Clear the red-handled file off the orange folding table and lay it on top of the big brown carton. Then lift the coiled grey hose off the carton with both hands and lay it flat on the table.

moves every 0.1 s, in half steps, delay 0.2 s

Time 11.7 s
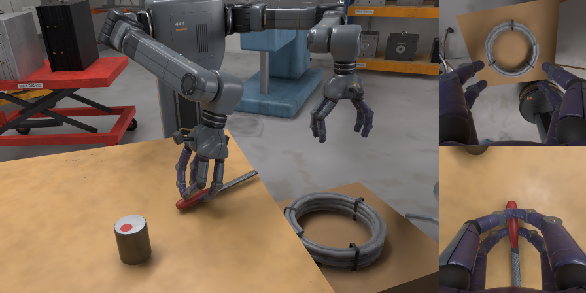C528 R475633439470593481446499584000t522494672i522507672m478519675r478483676e423550526 L581623498502600493401501483110t522565676i522435676m478435676r478565676e597559610

Rt500502498i500494497m500483493r500518492
R500504500t500508496i500486493m500475488r500526488
Rt500511495i500484492m500472487r500528486
Rt500514493i500480490m500469484r500532483
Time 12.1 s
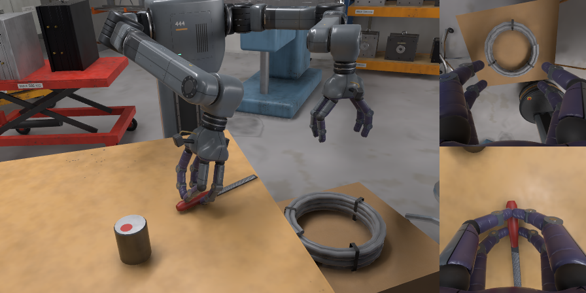C528 R476634439469593481446500584000t522492672i522507671m478519676r478483676e424550526 L581623498502600493401501483110t522565676i522435676m478435676r478565676e597559610

Rt500509496i500486494m500479491r500522490
Rt500502499i500497498m500495498r500505498
R498504500504500494500t500498500i500501500m500501500r500499500
R496506498508500484500t500497500i500502500m500502500r500498500
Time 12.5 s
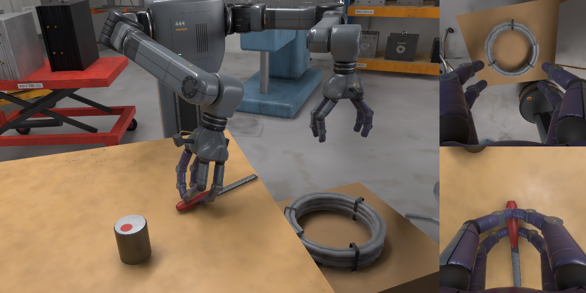C528 R476634439470593481446500584000t522493672i522508671m478520676r478482676e424550526 L582623498502600493401501483110t522565676i522435676m478435676r478565676e597559610

R494508496514500478500t500496500i500503500m500503500r500497500
R494512496519500472500t500493501i500507502m500505500r500495500
R492514494521500470500t500481503i500522505m500513500r500487500
R492518494519498470500t500481503i500529507m500510500
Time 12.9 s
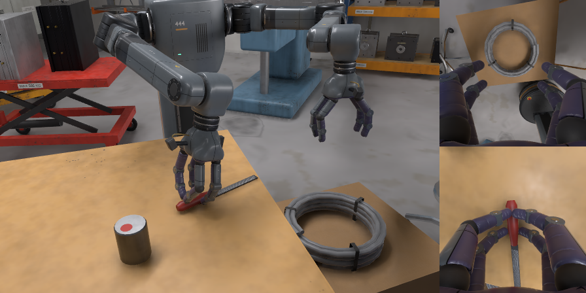C528 R475634438483598489446500584001t522488672i522508669m478523676r478479676e418552525 L581622499502600493401501483110t522565676i522435676m478435676r478565676e597559610

R494520496514498476500t500485503i500527506
R496504498508500486500i500510502
R500500502t500497501i500500501
Ri500496500r500498500
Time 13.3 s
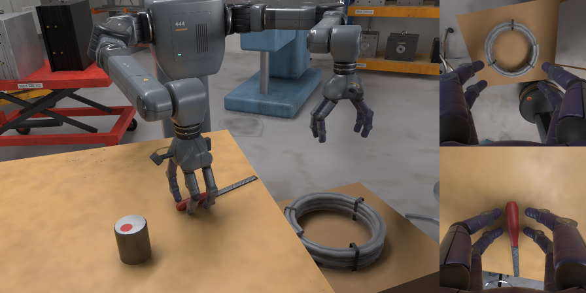C528 R474636438500600500445500584049t522469676i522536676m478532676r478468676e414558524 L581623498502600493401501483110t522565676i522435676m478435676r478565676e597559610

Rr500499500
Rt500506500i500494500m500494500r500506500
R504502504500498500500t500512500i500487500m500488500r500512500
R506502506500496500500t500512500m500488500r500512500
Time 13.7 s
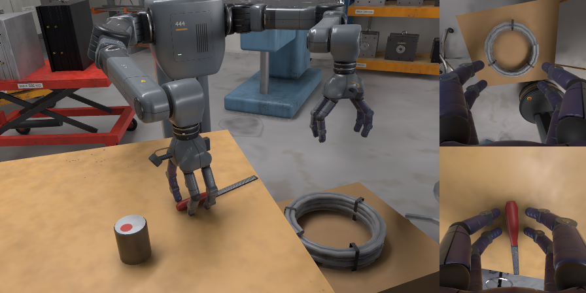C528 R475636438500600500445500584045t522469676i522532676m478532676r478468676e414558524 L581623498502600493401501483110t522565676i522435676m478435676r478565676e597559610

R504502504500496500500t500512500i500487500m500488500r500512500
Rt500501500i500495500m500496500r500504500
Rt500508496i500487495m500488495r500512495
Rt500519491i500472486m500474487r500526487
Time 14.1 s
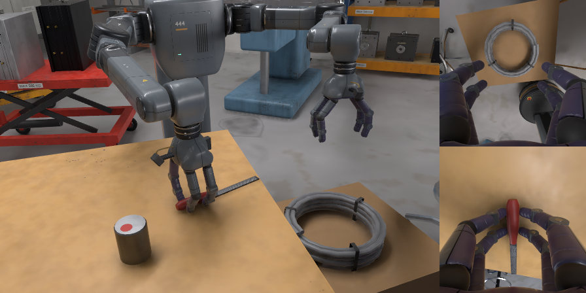C528 R475636439500600500443500582021t523481677i522521677m478520676r478480676e414557524 L581623498502600493401501483110t522565676i522435676m478435676r478565676e597559610

Rt500530485i500460477m500461478r500539478
Rm500463479r500537479
Ri500462479m500464480
R500500500t499527486r500536480
R500492502 L504504500
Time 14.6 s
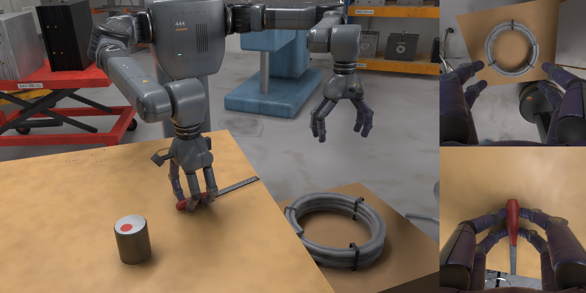C528 R476637439500600500443500582018t523482675i522519675m478517674r478482674e414558524 L582623498502600493401501483110t522565676i522435676m478435676r478565676e597559610

R504470506 L512522496498504500500
R510446514 L522542492496510498500
R519426532498502500500 L534560491494514498500
R531418551498504500500 L544574489494516498500
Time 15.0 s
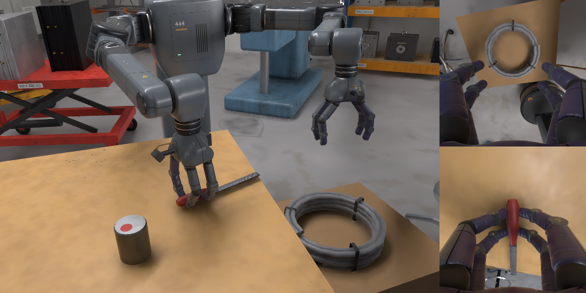C528 R477631440500600500443500582018t522482675i522519675m478517674r478483674e412554524 L584628497502600492401501487110t522565676i522435676m478435676r478565676e597561610

R541422565498506498500 L548580489492516496500
R546432575496508498500e472446511 L548582487492518496500e498524502
R548442581496508498500e480450512 L548584487492518496500e496522500
R552452587498506498500e488460510 L548584487490518496500e498528498
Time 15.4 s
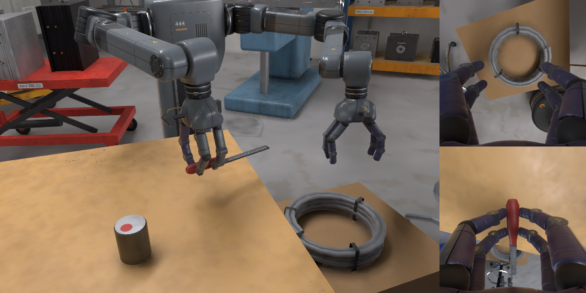C528 R485614454500600496447504585018t522482675i522519675m478517674r478483674e405542526 L594645494503599488400503500110t522565676i522435676m478435676r478565676e597567610

R554462589498506498500 L548586487492518498500e492532494
R556472591498508498500 L548584485492518498500e490530492
R558484593498508498500 L548582485490516496500
R558494595498508498500 L546580487490516496500
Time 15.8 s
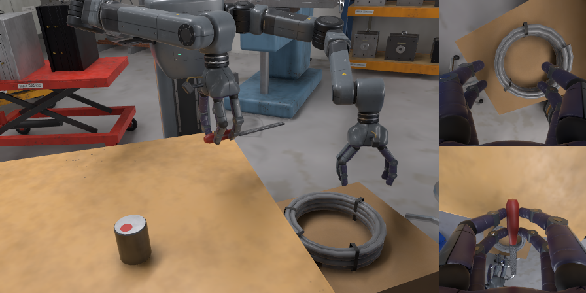C528 R497605473502600492452507588018t522482675i522519675m478517674r478483674e402534528 L605664491502598482401505514110t522565676i522435676m478435676r478565676e595574608

R558502595498508498500 L542574489492516496500
R556514593496506500500 L538566489492514496500
R554528589496506500500e534484505 L532554489494512496500
R552540587498508498500 L526544493494510498500
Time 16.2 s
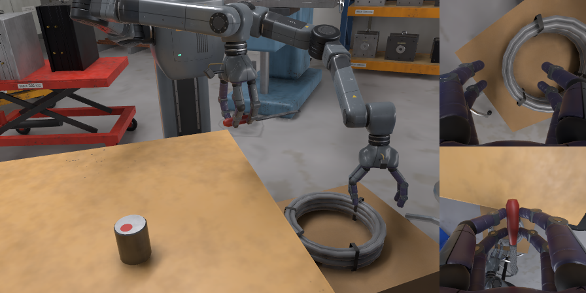C528 R510606494502599489457511590018t522482675i522519675m478517674r478483674e407530530 L615681488502597477404508525110t522565676i522435676m478435676r478564676e591582604

R548550583498506498500 L518532494496506498500
R546560577498504498500 L514524496498504498500
R543568571498504498500
R539578565498506498500 L502502500
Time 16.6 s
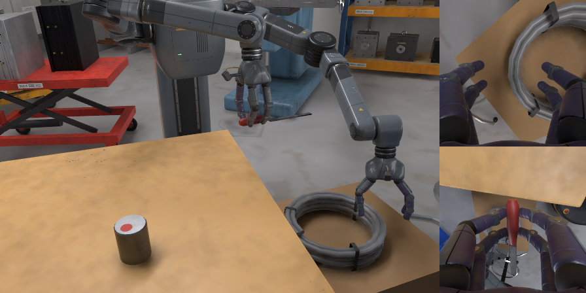C528 R521618513502599486462514591018t522482675i522519675m478517674r478483674e416530530 L619689487502597475405510531110t522565676i522435676m478435676r478565676e587586600

R535584559498504498500
R531590553498502498500 L500500500
R527594545498502498500
R523596538498504498500e550532505
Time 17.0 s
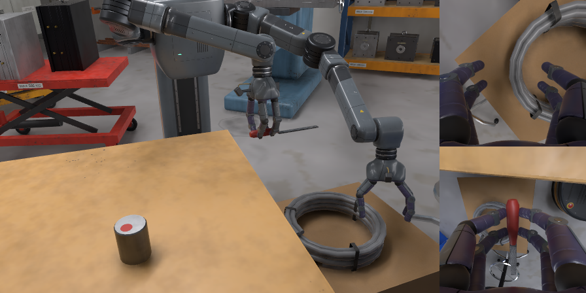C528 R530639527502599484465516593018t522482675i522519675m478517674r478483674e428536530 L620689487502597474405510531110t522565676i522435676m478435676r478564676e587586600

R519600534
R517602530498502498500
R514604524
R512604520
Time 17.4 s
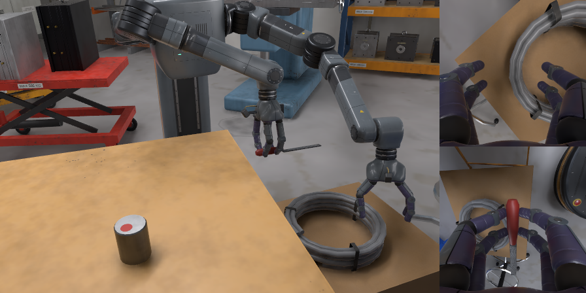C528 R534660534502599483468517593018t522482675i522519675m478517674r478483674e440545531 L620689487502597474405510530110t522565676i522435676m478435676r478565676e587586600

R510606518
R508606514
R506606510
R504604508
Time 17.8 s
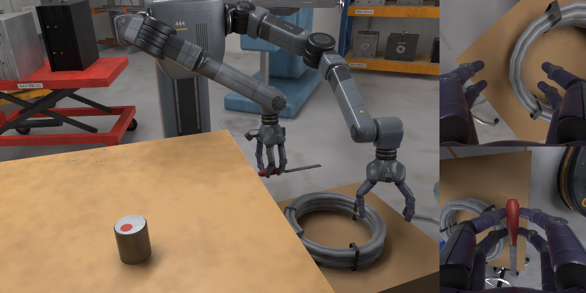C528 R537684538502599483468517593018t522482675i522519675m478517674r478483674e448560534 L620689487502597474405510530110t522565676i522435676m478435676r478565676e587586600

R502596506e508580512
R500586502e500580512
R500572500e498570514
R500556500e494554512
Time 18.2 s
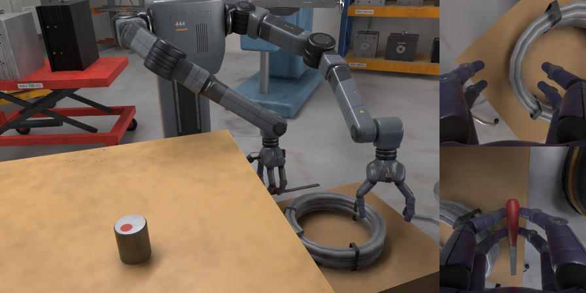C528 R538706540502599483468516593018t522482675i522519675m478517674r478483674e452577537 L620689487502597474405510530110t522565676i522435676m478435676r478565676e587587600

R498542500e498536510
R498526498
R500512498
Rt500527486r499535482
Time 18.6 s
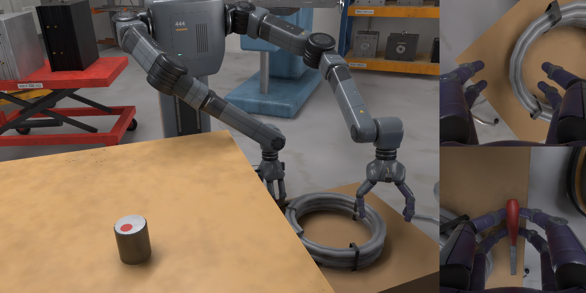C528 R538716540502599483468517593018t522482675i522519675m478517674r478483674e452586540 L620689486502597474405510530110t522565676i522435676m478435676r478564676e587586600

hold
hold
R498498500t500519492i500474488m500475489r500524490
R498496500t500504498i500493498m500494498r500506498
R500496500t500499500i500501500m500501500r500499500
